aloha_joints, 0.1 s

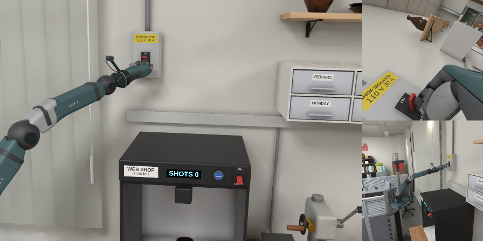R joints -6 31 42 2 100, 810 116 1696, 67 67 30, 70 -71 2, 0, tips 21 44 81, 17 47 124, 6 44 74. Torso joints 727. Camera -146 -1231 1814, 64 74 -22, 76 -65 2
[-0.113, 0.547, 0.732, 0.035, 1.744, 0.00, 0.021, 0.044, 0.081, 0.017, 0.047, 0.124, 0.006, 0.044, 0.074, 0.727]

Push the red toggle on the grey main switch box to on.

[-0.088, 0.452, 0.878, -0.016, 1.744, 0.00, 0.021, 0.044, 0.081, 0.017, 0.049, 0.124, 0.006, 0.044, 0.074, 0.727]
